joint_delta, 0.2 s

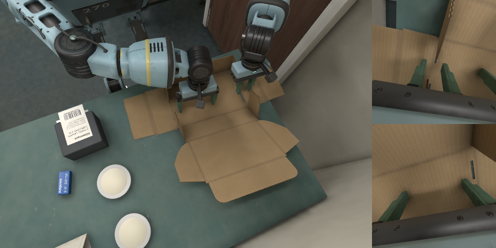R joints 126 -16 -97 56 -93 83 -99, 553 145 17, 16 -1 -99, -15 -99 -1, 110. L joints 127 58 -94 103 -97 79 -140, 570 322 38, 23 -2 -97, -10 -100 0, 31. Torso joints 303. Base. Camera 820 -53 738, -28 18 -94, 41 91 5

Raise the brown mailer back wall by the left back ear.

R500499502514492483507501 L500501501500499499501500 B500500500
